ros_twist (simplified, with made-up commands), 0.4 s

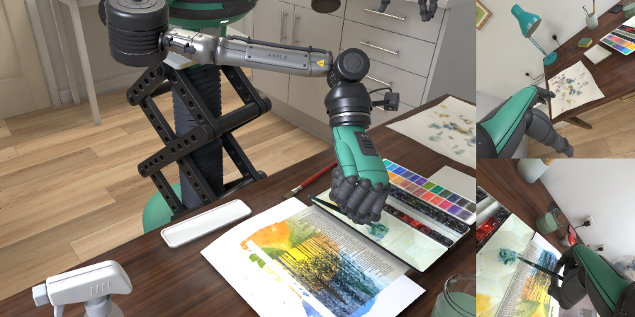R 645 -292 847, -12 -32 -94, 94 -35 0, 0, tips 18 35 106, 19 53 108, 6 43 67, -10 42 59, -22 41 54. L 407 331 999, 0 0 -100, -100 0 0, 96, tips 15 12 123, 21 -106 124, 4 -106 125, -13 -107 122, -28 -104 102. Base. Camera 863 -753 1270, -58 60 -55, 72 69 0

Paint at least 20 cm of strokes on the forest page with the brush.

right_twist: {linear: {x: -0.037, y: -0.193, z: -0.014}, angular: {x: 0.00, y: 0.00, z: 0.00}}
right_gripper: {position: 0.000}
right_thumb: {thumb_x: 0.000, thumb_y: 0.000, thumb_z: 0.000}
right_index: {index_x: 0.000, index_y: 0.000, index_z: 0.000}
right_middle: {middle_x: 0.000, middle_y: 0.000, middle_z: 0.000}
right_ring: {ring_x: 0.000, ring_y: 0.000, ring_z: 0.000}
right_little: {little_x: 0.000, little_y: 0.000, little_z: 0.000}
left_twist: {linear: {x: 0.000, y: 0.000, z: 0.000}, angular: {x: 0.00, y: 0.00, z: 0.00}}
left_gripper: {position: 0.096}
left_thumb: {thumb_x: 0.000, thumb_y: 0.000, thumb_z: 0.000}
left_index: {index_x: 0.000, index_y: 0.000, index_z: 0.000}
left_middle: {middle_x: 0.000, middle_y: 0.000, middle_z: 0.000}
left_ring: {ring_x: 0.000, ring_y: 0.000, ring_z: 0.000}
left_little: {little_x: 0.000, little_y: 0.000, little_z: 0.000}
cmd_vel: {linear: {x: 0.000, y: 0.000}, angular: {z: 0.000}}
